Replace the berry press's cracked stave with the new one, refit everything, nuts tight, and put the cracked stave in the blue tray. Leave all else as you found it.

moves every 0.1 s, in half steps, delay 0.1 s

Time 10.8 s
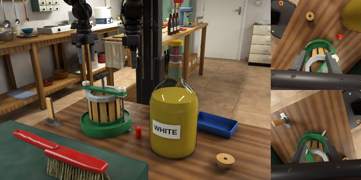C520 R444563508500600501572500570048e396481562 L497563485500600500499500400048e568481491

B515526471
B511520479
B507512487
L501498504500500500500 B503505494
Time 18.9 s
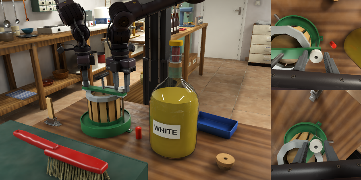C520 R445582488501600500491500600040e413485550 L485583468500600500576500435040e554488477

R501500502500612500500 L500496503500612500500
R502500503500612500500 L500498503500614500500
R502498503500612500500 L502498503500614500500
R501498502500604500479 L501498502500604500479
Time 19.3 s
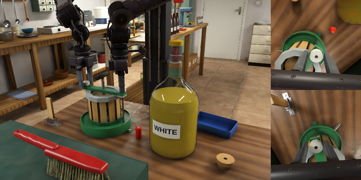C520 R445583489500600500570500572040e415491553 L485583468500600499501499400040e552482474

R501498502500566500500e508506497 L501498502500564500500
L501498502500524500500
hold
R501498502500500500500
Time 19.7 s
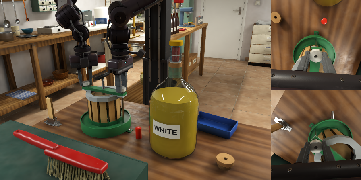C520 R445583489500600500596500529029e416494554 L485582467500600499452499412029e550479473

hold
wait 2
R501498502500452500500 L502498503500452500500
R501498502500404500500 L502498503500404500500
R501498502500388500500 L502498503501388502500
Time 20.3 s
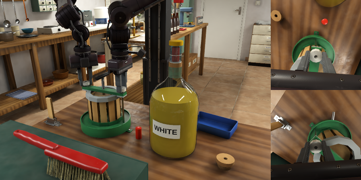C520 R445583489500600500591500542029e415493554 L485582467500600499465499406029e551480473

R501498502500388500500 L502498503501386502500
R501498502500388500500 L502498503500386500500
R501498502500386500500 L502498503501388502500
R501498502500386500500 L501498504501388502500
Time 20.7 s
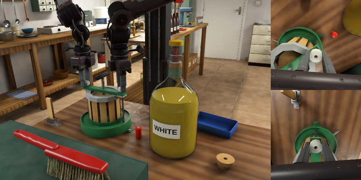C520 R445583489500600500528500596029e414488551 L485582467500600499548499412029e553486476

R501498502500388500500 L501498504500386500500
R501498502500388500500e499468478 L501498504500386500500
R501498502500386500500 L501498504500388500500
R502498503500386500500 L501498504500388500500
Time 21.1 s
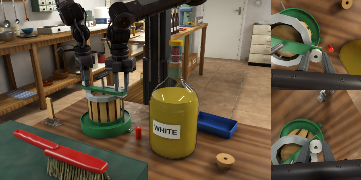C520 R445583489500600500446500584029e413482547 L485582467501600500598499479029e554491479

R502498503500388500500 L501498504498386501500
R502498503500388500500 L499498506498386501500
R502498503500386500500 L499498506500388500500
R502498503500386500500 L499498506500388500500
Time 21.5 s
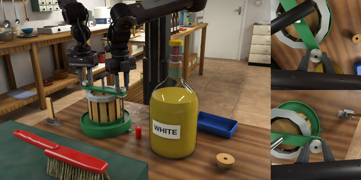C520 R445583489500600500401500514029e413476544 L485582467501600500580499560029e555496482

R502498503500388500500 L499498506498386501500
R501498502500388500500e515464474 L498498504498386501500
R501498502500386500500 L498498504500388500500
R501498502500386500500 L498498504500388500500
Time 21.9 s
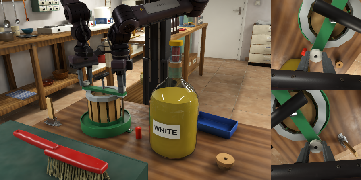C520 R445583489500600500424500434029e414468540 L485582467500600501507499600029e556501486

R501498502500388500500 L498498504500386500500
R500498503500388500500 L500498503500386500500
R500498503500394500511 L500498503500394500511
R500498503500434500500 L500498503499434498500
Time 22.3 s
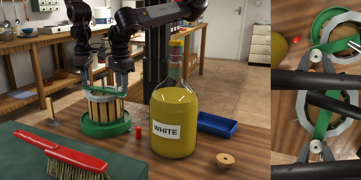C520 R445583489500600500500500400029e417461535 L485582468500600501429499571029e555506491

R500498503500478500500
L500498503500498500500
hold
L501498502500500500500
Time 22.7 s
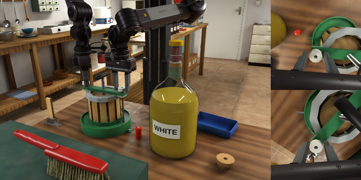C520 R445583489500600500530500404040e419458534 L485582468500600500412500547040e555507493

R501498502
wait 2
R501498502500546500500 L501498502500546500500
R501498502500594500500 L502498503500594500500
R500500503500610500500 L501498502500610500500
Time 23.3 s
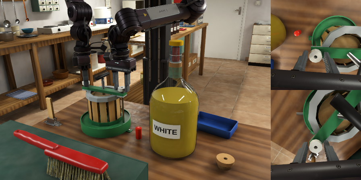C520 R445582488500600500516500401040e418460534 L485582468500600500419500559040e555506492

R501500504500610500500 L500498503500610500500
R501498504500612500500 L501498502500612500500
R500498503500612500500 L501498502500612500500
R500498503500610500500 L501498502500612500500
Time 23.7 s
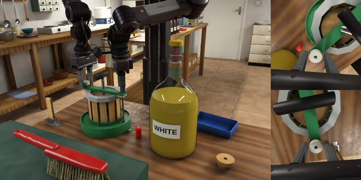C520 R445582489500600500437500423040e414467539 L485582468500600500490500600040e555502487

R501498502500610500500 L501498502500612500500
R501500502500612500500 L501498502501610502500
R502500503500612500500 L500498503501610502500
R502498503500610500500 L502498503498612501500
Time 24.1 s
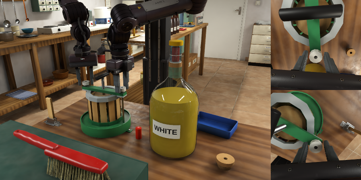C520 R445582488501600500400501496040e413474543 L485582467500600501568499573040e555497483

R501498502500610500500 L502498503498612501500
R501498502500612500500e506524508 L501498502500610500500
R500500503501612502500 L500498503500612500500
R501498502501610502500 L500498503500612500500
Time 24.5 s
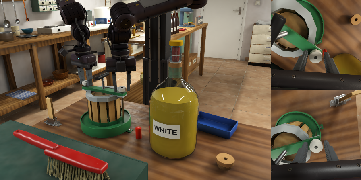C520 R445582489501600500431500572040e412481547 L485582468500600500600500498040e555492480

R502498503500610500500 L501498502500610500500
R500498503498612501500 L501498502500610500500
R500500503500612500500 L501498502500612500500
R501500502500610500500 L501498502500612500500
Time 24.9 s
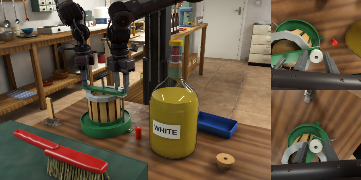C520 R445582489500600500508500600040e413487550 L485582467501600500565500424040e553487476

R501498502500610500500 L502498503500612500500
R502498503500612500500 L500498503501610502500
R502498503500612500500e511518504 L501498502501610502500
R502498503500610500500 L501498502500612500500e482466489
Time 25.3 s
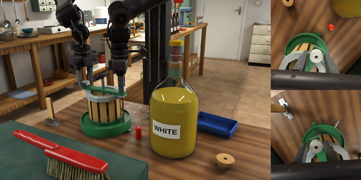C520 R445582489500600500580500560040e415493554 L485582468500600500486500401040e552481474

R501498502500612500500 L501498502500612500500
R501500502500612500500 L501496502500610500500
R501500502500604500479 L502498503500602500479
R501498502500564500500 L501498502500564500500
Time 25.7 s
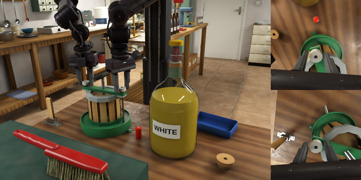C520 R445582489500600500598500480040e418497556 L485582467500600500416500445040e548474471

R501498502500522500500 L501498502500524500500
R501498502
hold
hold
